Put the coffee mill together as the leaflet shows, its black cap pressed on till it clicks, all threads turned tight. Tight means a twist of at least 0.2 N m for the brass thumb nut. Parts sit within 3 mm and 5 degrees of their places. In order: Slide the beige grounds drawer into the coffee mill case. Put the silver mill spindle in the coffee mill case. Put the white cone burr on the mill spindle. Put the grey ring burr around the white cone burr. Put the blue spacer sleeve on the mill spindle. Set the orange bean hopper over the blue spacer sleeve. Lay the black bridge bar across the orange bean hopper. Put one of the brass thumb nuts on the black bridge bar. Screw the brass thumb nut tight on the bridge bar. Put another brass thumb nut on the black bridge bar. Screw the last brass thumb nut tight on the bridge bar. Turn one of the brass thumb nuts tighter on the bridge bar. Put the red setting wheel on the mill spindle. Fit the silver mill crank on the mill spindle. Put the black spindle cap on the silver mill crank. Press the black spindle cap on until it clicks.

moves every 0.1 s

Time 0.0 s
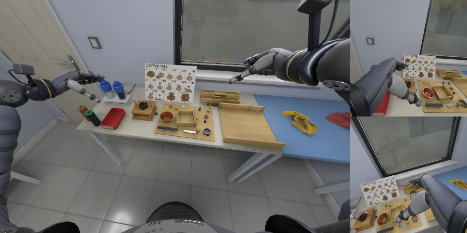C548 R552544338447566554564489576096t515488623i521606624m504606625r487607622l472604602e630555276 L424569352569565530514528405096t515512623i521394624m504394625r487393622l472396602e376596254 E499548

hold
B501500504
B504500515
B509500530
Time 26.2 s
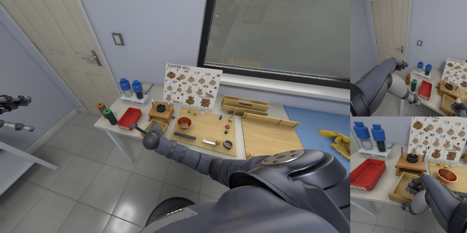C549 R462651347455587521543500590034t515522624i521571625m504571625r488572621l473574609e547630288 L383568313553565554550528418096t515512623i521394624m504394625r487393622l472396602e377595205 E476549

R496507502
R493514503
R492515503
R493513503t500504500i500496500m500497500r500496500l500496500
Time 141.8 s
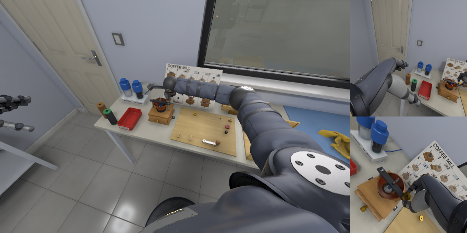C549 R489628396499600500493500600010t515529624i515564625m507545562r490543556l478542551e565574337 L383568313553565554550528418096t515512623i521394624m504394625r487393622l472396602e377595205 E476549

Rt501511497
R501502500
hold
hold
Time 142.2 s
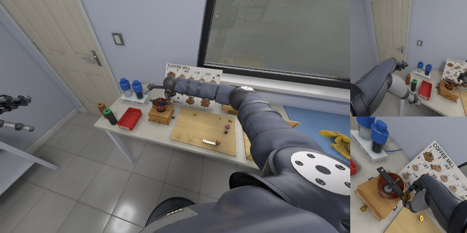C549 R489628396499600500493500600010t515530624i515564625m507545562r490543556l478542551e565574337 L383568313553565554550528418096t515512623i521394624m504394625r487393622l472396602e377595205 E476549

Rt501504499i501496499m500500501r500500501l500500501
Rt500496500i500504500m500500502r500499502
Rt498495500i502505500m500500503l500499502
Rt492497500i506503500r500499502l501499502
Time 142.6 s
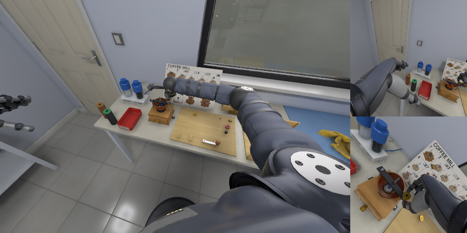C549 R490628395499600500493500600016t514526624i516568625m507545565r490542558l478542552e565574336 L383568313553565554550528418096t515512623i521394624m504394625r487393622l472396602e377595205 E476549

Rt487502500i512498500m500500502r500500502l501499502
Rt485506500i513494500m500499502r500500502
Rt490508500i509492500l500500501
Rt498509500i502492499m500500502r500500501l500500501
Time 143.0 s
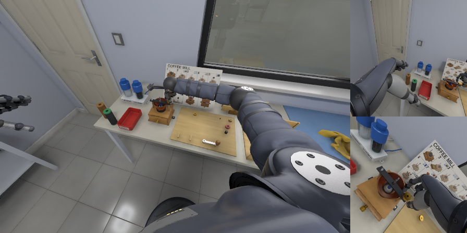C549 R490628396499600500493500600007t499531625i530562626m507544567r490542560l478541554e565574337 L383568313553565554550528418096t515512623i521394624m504394625r487393622l472396602e377595205 E476549

Rt506511499i497490498r500500501l500500501
Rt509511499i495490498
Rt509506500i496493499m500500501
Ri495494498r500500501l500500501
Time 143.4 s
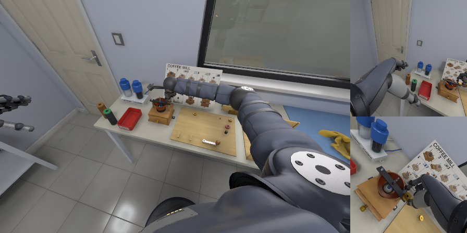C549 R490628396499600500493500600001t502535625i528558626m506545568r490542561l478541555e565574337 L383568313553565554550528418096t515512623i521394624m504394625r487393622l472396602e377595205 E476549

Rt509505499
Rt510505498i495495497
Rt510506498i494494497
Rt511507498i494494497
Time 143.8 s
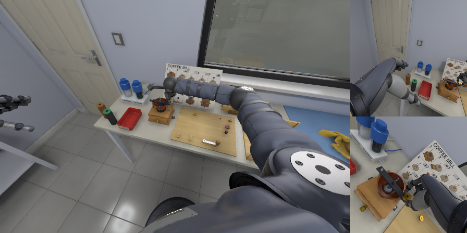C549 R490628396499600500493500600006t506532625i523562626m506545569r490542561l478541556e565574336 L383568313553565554550528418096t515512623i521394624m504394625r487393622l472396602e377595205 E476549

Rt511508497i494493497
Rt510509497i495492497
Rt509509497
Rt504499500i497501500
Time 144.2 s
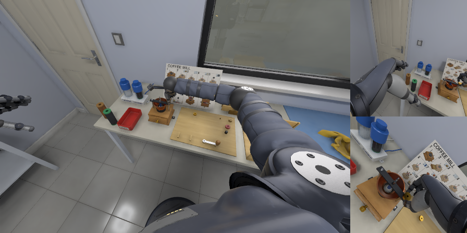C549 R490628396499600500493500600010t514530624i516564625m507545569r490542561l478541556e565574336 L383568313553565554550528418096t515512623i521394624m504394625r487393622l472396602e377595205 E476549

Rt502496500i499504500
Rt501495500i500505500
R500500500t496497500i504503500
Rt490501500i510499500
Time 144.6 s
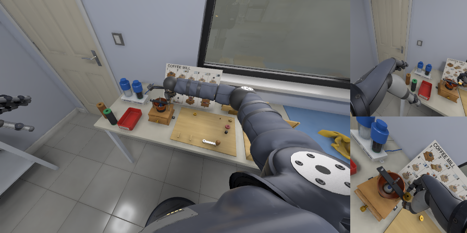C549 R490628396499600500493500600016t513525625i518569626m507545569r490542561l478541556e565574337 L383568313553565554550528418096t515512623i521394624m504394625r487393622l472396602e377595205 E476549

Rt485505500i513495500
Rt487507500i512493500m500500501
Rt494508500i505492500
Rt503510499i499491498
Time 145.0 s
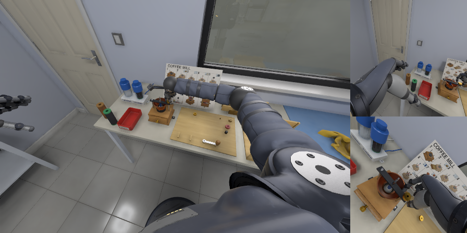C549 R490628396499600500493500600005t499533625i530561626m507545569r490542561l478541556e565574337 L383568313553565554550528418096t515512623i521394624m504394625r487393622l472396602e377595205 E476549

Rt508511499i494489498
Rt509507500
hold
Rt509505499i496494497
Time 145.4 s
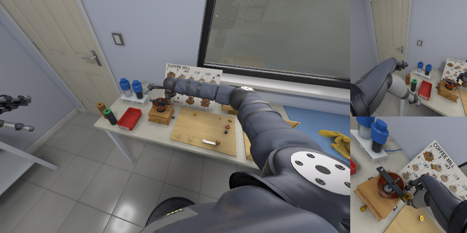C549 R490628396499600500493500600002t502535625i527558626m507545569r490542561l478541556e565574337 L383568313553565554550528418096t515512623i521394624m504394625r487393622l472396602e377595205 E476549

Rt510506498i495495497
Rt511506498i494495497
Rt511506498i494494497
Rt511507498i494493498
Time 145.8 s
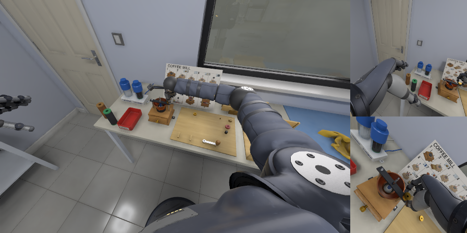C549 R490628396499600500493500600007t507531625i522562626m507545569r490542561l478541556e565574336 L383568313553565554550528418096t515512623i521394624m504394625r487393622l472396602e377595205 E476549

Rt510509497i494492497
Rt509510497
Rt504500500i496501500
Rt503497500i499503500
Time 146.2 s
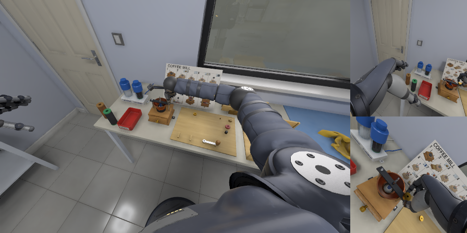C549 R490628396499600500493500600011t513529625i515565626m507545569r490542561l478541556e565574336 L383568313553565554550528418096t515512623i521394624m504394625r487393622l472396602e377595205 E476549

Rt502496500i499505500
Rt499497500i502503500
Rt492499500i507501500
Rt487503500i513496500
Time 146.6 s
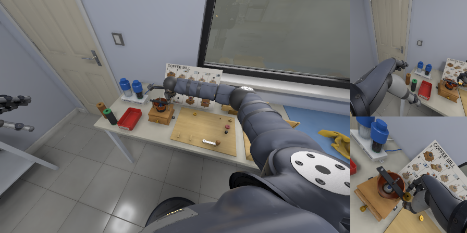C549 R490628396499600500493500600016t510526625i520568626m507545570r490542561l478541556e565574336 L383568313553565554550528418096t515512623i521394624m504394625r487393622l472396602e377595205 E476549

Rt486507500i514493500
Rt491508499i508492499
Rt499509499i501492498
Rt506511499i495490498
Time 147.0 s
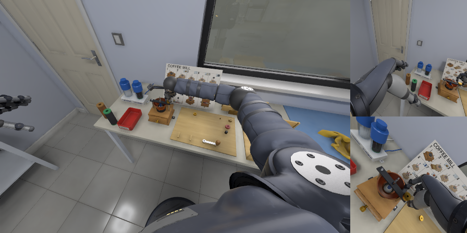C549 R490628396499600500493500600002t500534624i530559625m507545570r490542561l478541556e565574337 L383568313553565554550528418096t515512623i521394624m504394625r487393622l472396602e377595205 E476549

Rt508510499i494490498
Rt509506500i496493499
Ri496494498
Rt509505499i495495497
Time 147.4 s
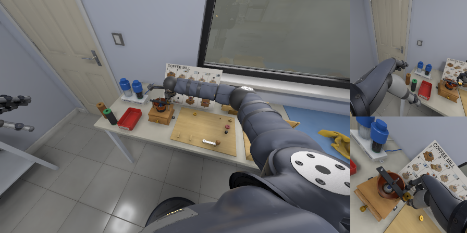C549 R490628396499600500493500600002t502535625i527559626m507545570r490542561l478541556e565574337 L383568313553565554550528418096t515512623i521394624m504394625r487393622l472396602e377595205 E476549

Rt510505498i494495497
Rt511506498i494494497
Rt512507498i494494498
Rt511508498i494493498
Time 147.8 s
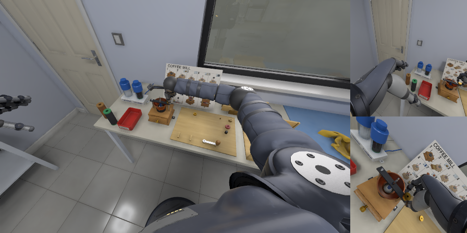C549 R490628396499600500493500600008t508530625i520563626m507545570r490542561l478541556e565574336 L383568313553565554550528418096t515512623i521394624m504394625r487393622l472396602e377595205 E476549

Rt511509497i495492497
Ri497491497
Rt504499500i498502500
Rt501496500i499504500
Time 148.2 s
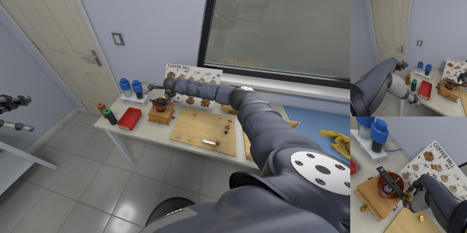C549 R490628396499600500493500600011t515529625i515565626m507545570r490542561l478541556e565574336 L383568313553565554550528418096t515512623i521394624m504394625r487393622l472396602e377595205 E476549

Rt500496500i501504500
Rt494497500i505502500
Rt489501500i511499500
Rt485506500i513495500
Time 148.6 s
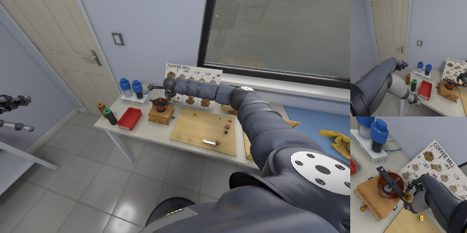C549 R490628396499600500493500600015t507526625i523568626m507545570r490542561l478541556e565574336 L383568313553565554550528418096t515512623i521394624m504394625r487393622l472396602e377595205 E476549

Rt489508500i511493500
Rt496509499i504492499
Rt504510499i498490498
Rt508511499i494489497
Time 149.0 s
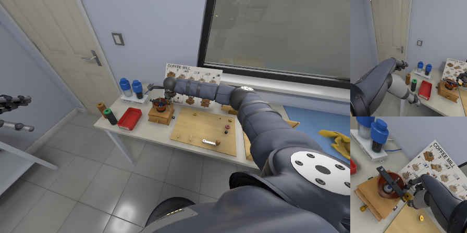C549 R490628396499600500493500600001t501535624i529558625m507545570r490542561l478541556e565574337 L383568313553565554550528418096t515512623i521394624m504394625r487393622l472396602e377595205 E476549

Rt509506500i495493498
hold
Rt509506499i495494498
Rt510505499i495494498
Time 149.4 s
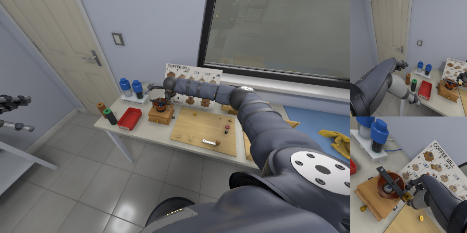C549 R490628396499600500493500600003t503534624i526560626m507545570r490542561l478541556e565574337 L383568313553565554550528418096t515512623i521394624m504394625r487393622l472396602e377595205 E476549

Rt511506498i494494497
Rt512506498i494494497
Rt512508498i494493497
Rt511509497i495492497
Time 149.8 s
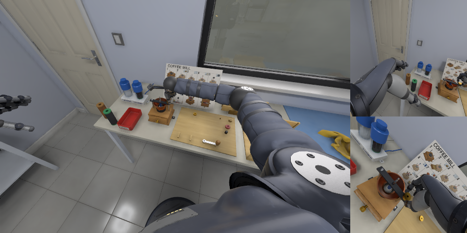C549 R490628396499600500493500600009t510530625i519564626m507545570r490542561l478541556e565574336 L383568313553565554550528418096t515512623i521394624m504394625r487393622l472396602e377595205 E476549

Rt509510497i496491497
Rt504500500i497501500
Rt502497500i498503500
Rt501496500i500504500
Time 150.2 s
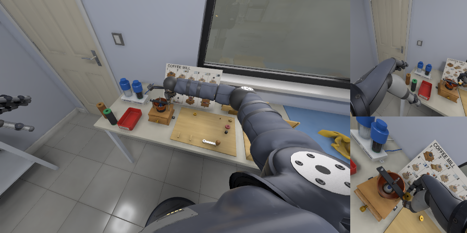C549 R490628396499600500493500600013t514528625i515567626m507545570r490542561l478541556e565574337 L383568313553565554550528418096t515512623i521394624m504394625r487393622l472396602e377595205 E476549

Rt497497500i503503500
Rt491500500i509500500
Rt486504500i513496500
Rt486507500i513493500
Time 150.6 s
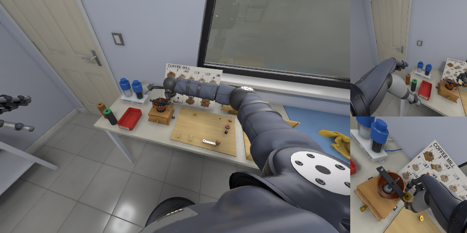C549 R490628396499600500493500600013t504528625i526566626m507545570r490542561l478541556e565574336 L383568313553565554550528418096t515512623i521394624m504394625r487393622l472396602e377595205 E476549

Rt493508500i507492500
Rt502510499i500491499
Rt508511499i495490498
Rt508510498i494490497
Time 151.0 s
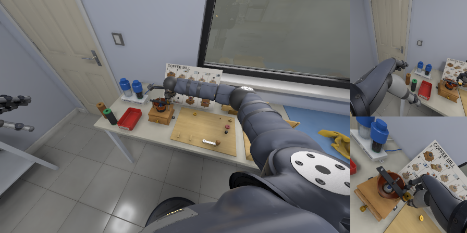C549 R490628396499600500493500600001t501535625i529558625m507545570r490542561l478541556e565574337 L383568313553565554550528418096t515512623i521394624m504394625r487393622l472396602e377595205 E476549

Rt509506500i495493498
Rt509505499i495494497
Rt510505499i495494497
Rt510506498i494494497
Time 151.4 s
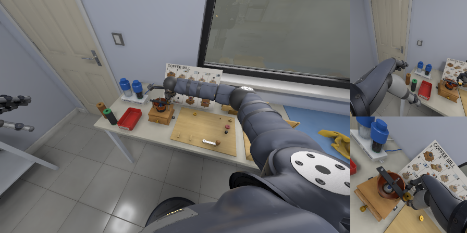C549 R490628396499600500493500600004t503533625i525560625m507545570r490542561l478541556e565574336 L383568313553565554550528418096t515512623i521394624m504394625r487393622l472396602e377595205 E476549

Rt511506498i494494497
Rt512507498i494493498
Ri494492497
Rt510510497
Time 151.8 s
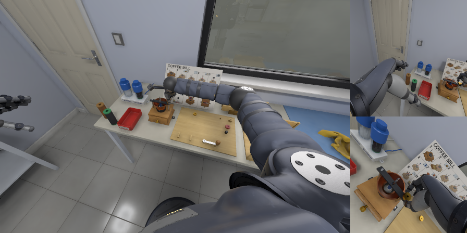C549 R490628396499600500493500600010t511530625i518564626m507545570r490542561l478541556e565574336 L383568313553565554550528418096t515512623i521394624m504394625r487393622l472396602e377595205 E476549

hold
Rt503498500i498502500
Rt501495500i499505500
Rt499496500i501504500
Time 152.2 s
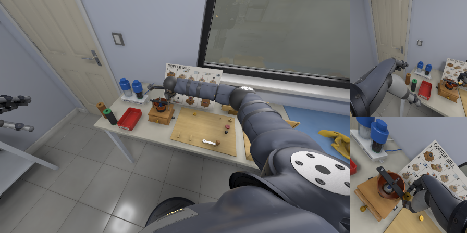C549 R490628396499600500493500600014t515527625i515567626m507545570r490542561l478541556e565574336 L383568313553565554550528418096t515512623i521394624m504394625r487393622l472396602e377595205 E476549

Rt494498500i507502500
R500500500t488503500i512497500
Rt486507500i514494500
Rt489508500i509492500
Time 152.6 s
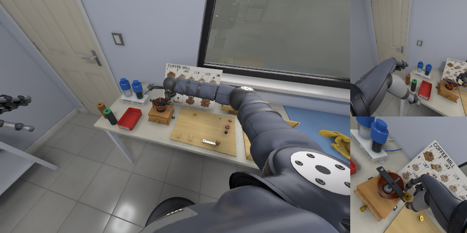C549 R490628396499600500493500600010t501529625i529565626m507545570r490542561l478541556e565574336 L383568313553565554550528418096t515512623i521394624m504394625r487393622l472396602e377595205 E476549

Rt497509499i502492499
Rt505510499i496490498
Rt509511498i494490497
Rt509506500i495493498
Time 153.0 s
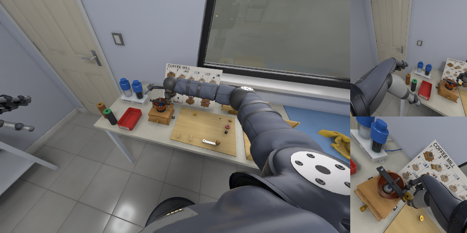C549 R490628396499600500493500600001t501536624i528558625m507545570r490542561l478541556e565574337 L383568313553565554550528418096t515512623i521394624m504394625r487393622l472396602e377595205 E476549

Rt509505500i496494498
Rt509505499i495494498
Rt510506499
Rt511506498i494494497
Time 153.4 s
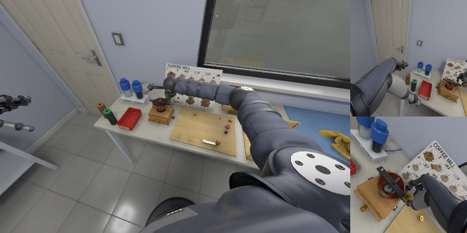C549 R490628396499600500493500600005t504533625i525560626m507545570r490542561l478541556e565574336 L383568313553565554550528418096t515512623i521394624m504394625r487393622l472396602e377595205 E476549

Rt512507498i494494497
Rt512508497i494493497
Rt511509497i495492497
Rt509510497
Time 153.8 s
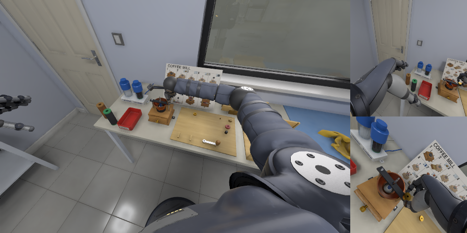C549 R490628396499600500493500600010t512530624i517564626m507545570r490542561l478541556e565574336 L383568313553565554550528418096t515512623i521394624m504394625r487393622l472396602e377595205 E476549

Rt504499500i497501500
Rt502496500i498504500
Rt501496500i500504500
Rt496497500i504503500
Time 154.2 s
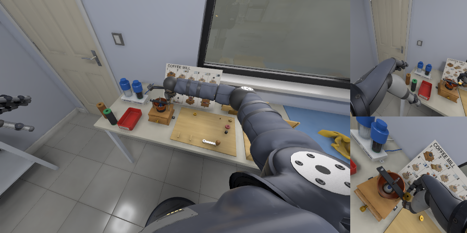C549 R490628396499600500493500600015t515526624i515568626m507545570r490542561l478541556e565574337 L383568313553565554550528418096t515512623i521394624m504394625r487393622l472396602e377595205 E476549

Rt490501500i510499500
R500500500t485505500i513495500
Rt487507500i512493500
Rt494508500i505492500
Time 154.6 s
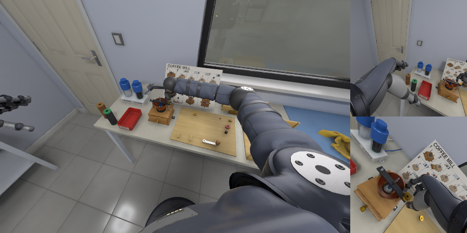C549 R490628396499600500493500600009t499530625i530563626m507545570r490542561l478541556e565574337 L383568313553565554550528418096t515512623i521394624m504394625r487393622l472396602e377595205 E476549

Rt503510499i499491498
Rt508511499i494489497
Rt510507500i495492498
Ri496494498
